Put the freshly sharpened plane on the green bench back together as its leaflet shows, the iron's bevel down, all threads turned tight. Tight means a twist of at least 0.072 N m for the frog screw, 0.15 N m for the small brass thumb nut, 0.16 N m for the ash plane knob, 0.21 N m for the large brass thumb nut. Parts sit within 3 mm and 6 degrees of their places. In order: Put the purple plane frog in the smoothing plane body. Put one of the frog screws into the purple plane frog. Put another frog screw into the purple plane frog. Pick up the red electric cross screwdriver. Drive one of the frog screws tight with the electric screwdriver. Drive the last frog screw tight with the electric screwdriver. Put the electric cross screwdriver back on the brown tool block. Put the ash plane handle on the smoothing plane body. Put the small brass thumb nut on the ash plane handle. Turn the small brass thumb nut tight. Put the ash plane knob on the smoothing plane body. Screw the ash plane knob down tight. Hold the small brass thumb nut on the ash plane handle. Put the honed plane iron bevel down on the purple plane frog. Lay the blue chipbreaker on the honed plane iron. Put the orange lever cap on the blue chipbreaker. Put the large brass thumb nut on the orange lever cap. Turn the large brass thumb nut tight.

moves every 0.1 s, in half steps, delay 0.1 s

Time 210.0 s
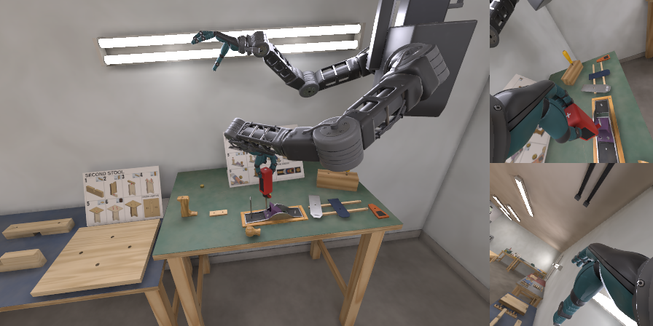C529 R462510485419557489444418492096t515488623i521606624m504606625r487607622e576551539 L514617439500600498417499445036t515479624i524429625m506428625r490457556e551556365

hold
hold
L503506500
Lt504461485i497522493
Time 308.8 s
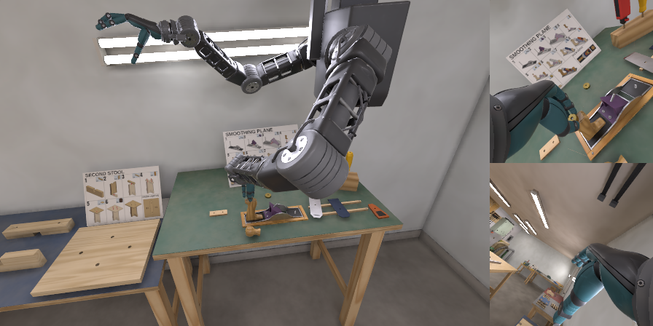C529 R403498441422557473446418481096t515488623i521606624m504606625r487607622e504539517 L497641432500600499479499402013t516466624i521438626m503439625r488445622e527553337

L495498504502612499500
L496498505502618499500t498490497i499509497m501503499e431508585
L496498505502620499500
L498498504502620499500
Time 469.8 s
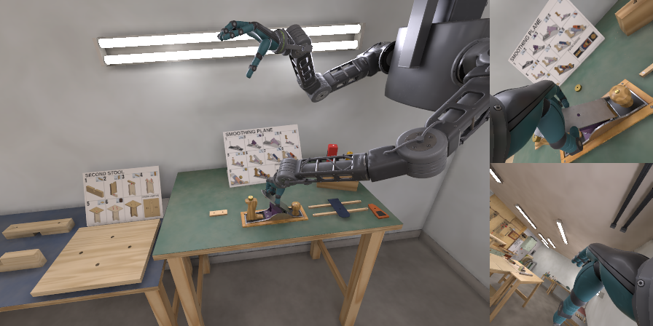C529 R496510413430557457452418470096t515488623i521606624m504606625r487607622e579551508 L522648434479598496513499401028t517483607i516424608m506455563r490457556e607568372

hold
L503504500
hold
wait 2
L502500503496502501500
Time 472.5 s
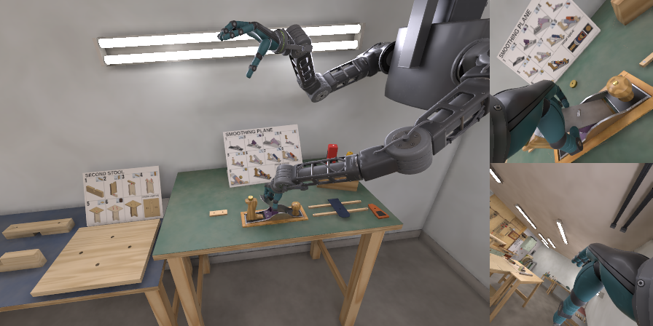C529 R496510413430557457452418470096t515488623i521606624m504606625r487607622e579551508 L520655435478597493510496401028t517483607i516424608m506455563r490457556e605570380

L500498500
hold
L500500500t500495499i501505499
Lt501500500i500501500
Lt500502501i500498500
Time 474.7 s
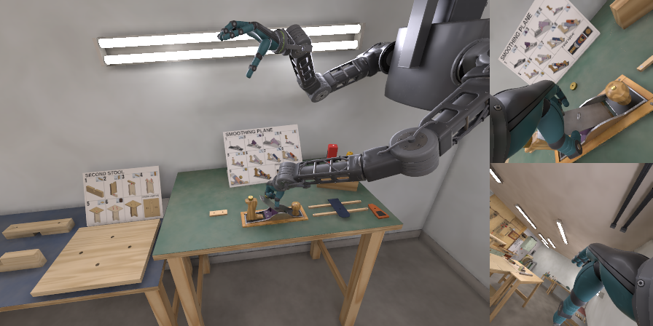C529 R496510413430557457452418470096t515488623i521606624m504606625r487607622e579551508 L522653436477597493510496401034t515487610i515420611m506456574r490460566e606570376

L523458500t500497500i500503499
L516450501t500501499i500499500
L507464502t500501499i500499500e498480477
hold
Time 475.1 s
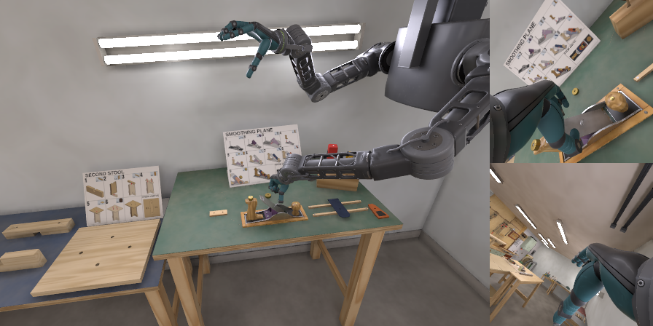C529 R496510412430557457452418470096t515488623i521606624m504606625r487607622e579551508 L526644436477597493511496401032t515485610i515421610m506456574r490460566e608567368

hold
L501500502
hold
B498500496
B493500485
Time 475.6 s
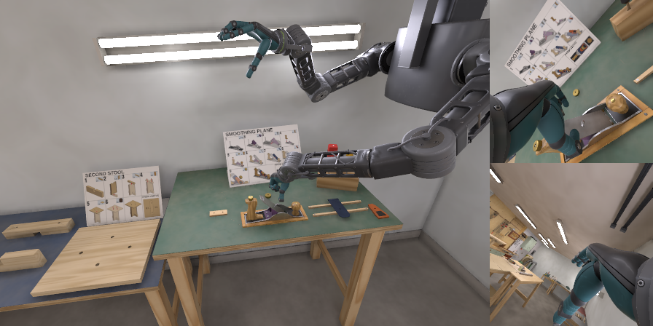C529 R496510413430557457452418470096t515488623i521606624m504606625r487607622e579551508 L526644436477597493511496401033t515486609i515421610m506456574r490460566e607565367

B485500468
B477500451
B470499438
B466498430
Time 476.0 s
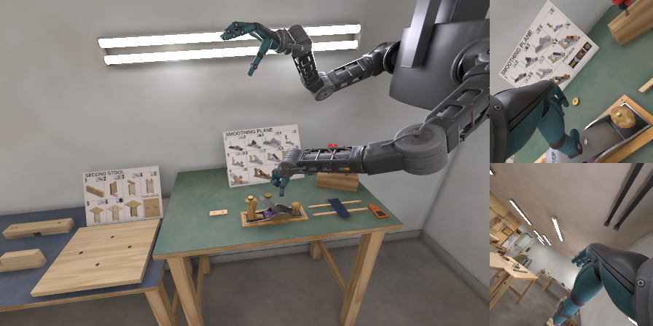C529 R498509427427557463449418474096t515488623i521606624m504606625r487607622e588551516 L529644448477597495503496400033t515486609i515421610m506456574r490460566e605565373

B464496426
B465494427
B468492433
B474493443
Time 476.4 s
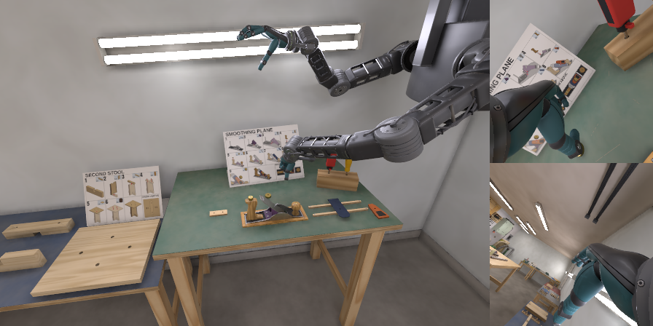C529 R508510465421557478445418485096t515488623i521606624m504606625r487607622e614551534 L543644479476597500483496402033t515486609i515421610m506456574r490460566e602565391

B481494457
B489496474
hold
hold
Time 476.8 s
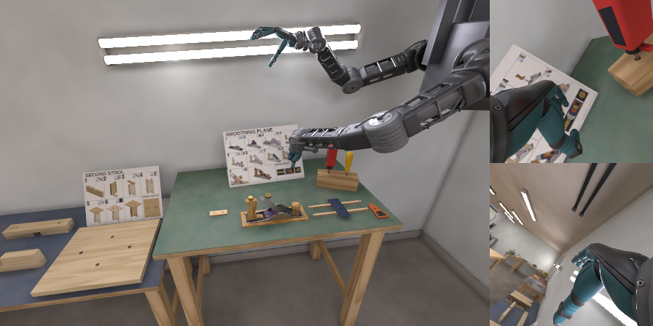C529 R518510489419557488444418492096t515488623i521606624m504606625r487607622e632551544 L555644499477597503470495405033t515486609i515421610m506456574r490460566e602565404

hold
hold
hold
hold
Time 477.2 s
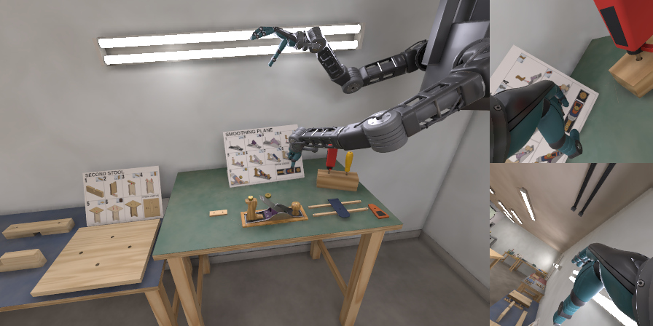C529 R518510489419557488444418492096t515488623i521606624m504606625r487607622e632551544 L555644499476597503470496405033t515486609i515421610m506456574r490460566e601565404

L516508475500476497500
L534518449501450494500
L548526431501438492500
L549522435504438492500
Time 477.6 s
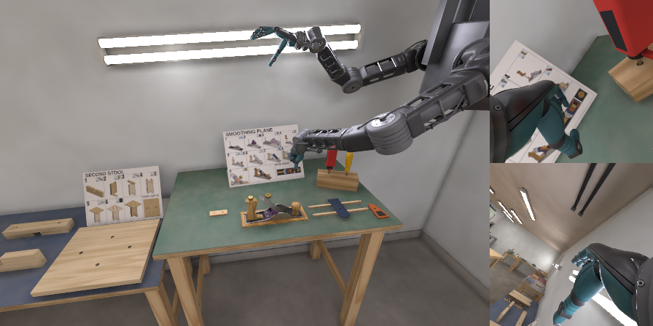C529 R518509490419557489444418492096t515488623i521606624m504606625r487607622e632551544 L558646494478597499486496401033t515486609i515421610m506456574r490460566e602565397

L547520439504438492500
L547522437501436492500
L543522437502436493500
L541522439504436495500
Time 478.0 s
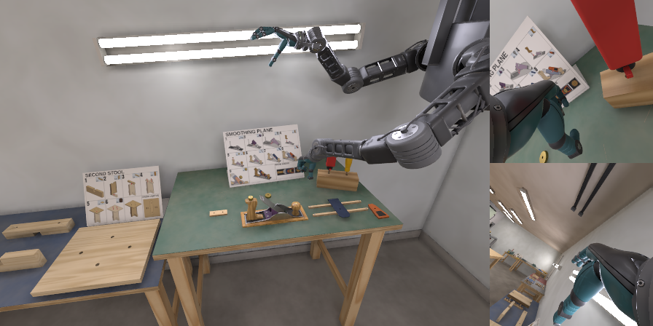C529 R518510489419557488444418492096t515488623i521606624m504606625r487607622e632551544 L568650481485599494528498404033t515486609i515421610m506456574r490460566e610569381

L543522435504436495500
L545522436504436495500
L545522436505438496500
L545522436506438498500
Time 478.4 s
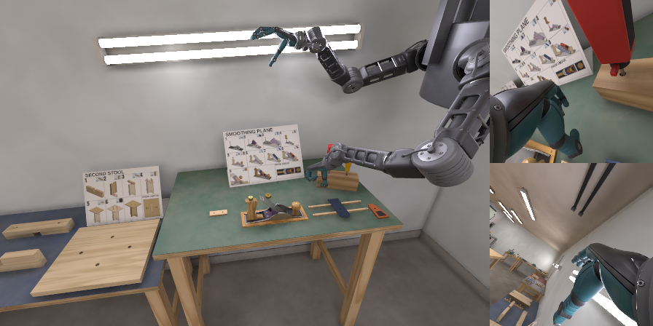C529 R518510489419557488444418492096t515488623i521606624m504606625r487607622e632551544 L577654468492599492567499426033t515486609i515421610m506456574r490460566e624576371

L545522436506438498500
L545522436506436498500
L546522438506436498500
L545522436504438499500
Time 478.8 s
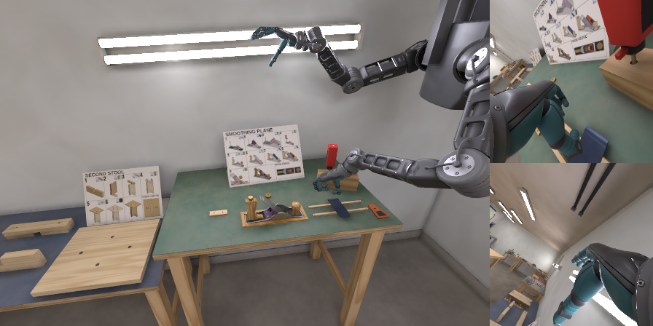C529 R518510489419557488444418492096t515488623i521606624m504606625r487607622e632551544 L586659455497600495592500461033t515486609i515421610m506456574r490460566e637581364

L544522439504440499500
L539520446504446499500e540508487
L528514464504462499500
L512506483502482499500
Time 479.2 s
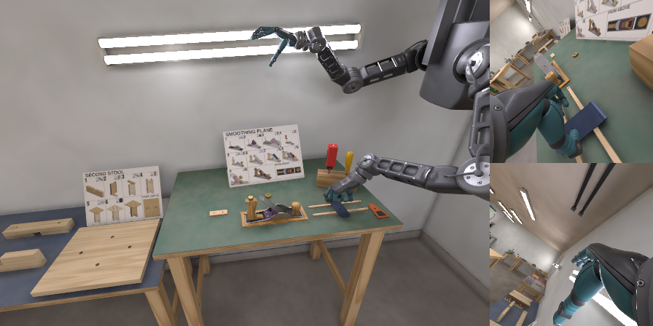C529 R518510489419557488444418492096t515488623i521606624m504606625r487607622e632551544 L595663443500600499600500502033t515486609i515421610m506456574r490460566e647583361

L502502496500494500500
hold
hold
hold
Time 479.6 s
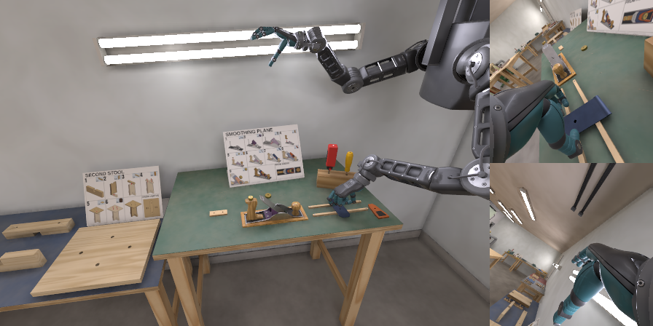C529 R518510490419557489444418492096t515488623i521606624m504606625r487607622e632551544 L596664441500600500599500511033t515486609i515421610m506456574r490460566e649583360

hold
L500510500
L500522500
L500528503498502501500
L500526503
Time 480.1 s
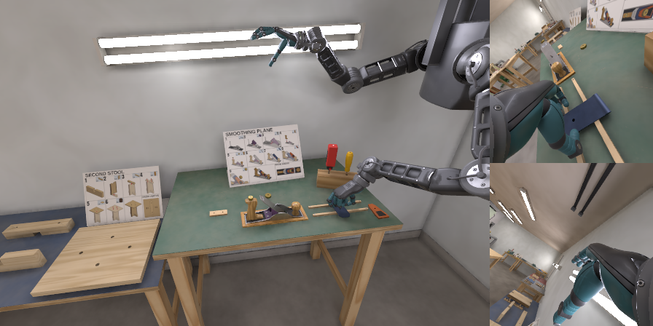C529 R518510489419557489444418492096t515488623i521606624m504606625r487607622e632551544 L596667441500600500599500511033t515486609i515421610m506456574r490460566e649584361

L498520501
L499514498
L500508500501500502500
hold
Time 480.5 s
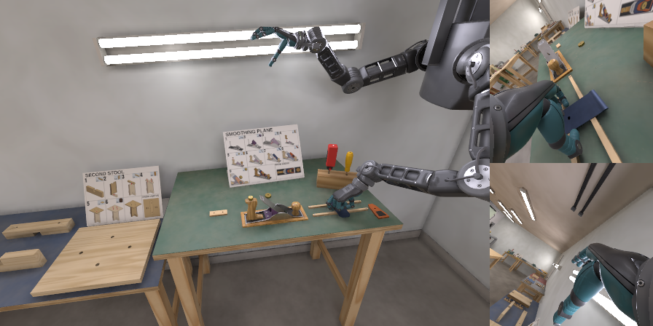C529 R518510489419557489444418492096t515488623i521606624m504606625r487607622e632551544 L596670441499600499600501510033t515486609i515421610m506456574r490460566e649586363

hold
hold
Lt501495498i501504498
hold
Li501504498
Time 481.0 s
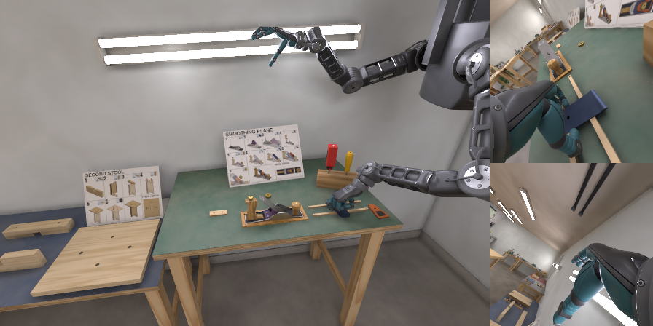C529 R518510489419557489444418492096t515488623i521606624m504606625r487607622e632551544 L596671441499600500600501510030t516484608i516422609m506456574r490460566e650586363

Lt500500501i499500500
Lt500497500i500503499m500500498r500500498
Lt501493499i501506499m500500497r500500497
Li501507499m500500497r500500497
Lt501490497i501509497m500500497r500500497
L500500500m500500497r500500497
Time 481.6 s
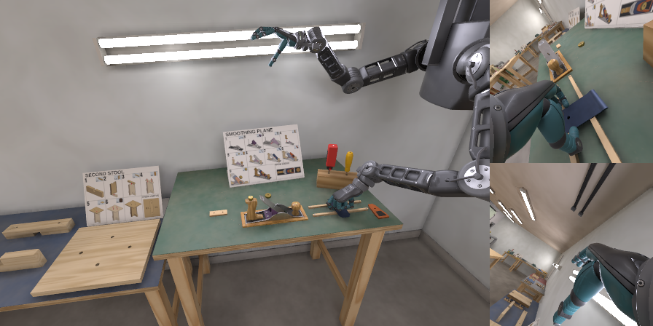C529 R518510489419557489444418492096t515488623i521606624m504606625r487607622e632551544 L596671441499600500600501510027t516482607i516424608m506456571r490459562e650586363

Lt500494499i501505499m500500497r500500497
Lt500495499i500504499m500500497r500499498
hold
hold
Lm500500501r500500501
